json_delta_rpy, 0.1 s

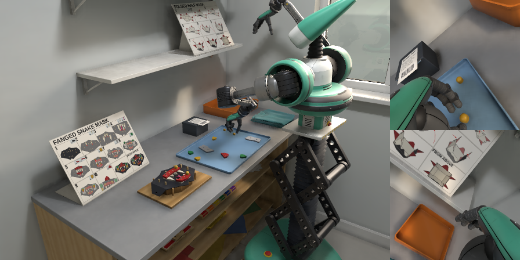R 509 -334 569, 0 0 -100, 99 10 0, 96, tips 15 -12 123, 21 106 124, 4 106 125, -13 107 122, -28 104 102. L 470 -27 33, 0 0 -100, -99 -15 0, 24, tips 15 -27 124, 23 -67 125, 6 -66 125, -9 -40 66, -22 -39 59. Base. Camera -637 1414 827, 65 -65 -40, -71 -70 -2

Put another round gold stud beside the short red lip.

{"left": {"position": {"x": 0.1, "y": 0.0, "z": -4.4}}}
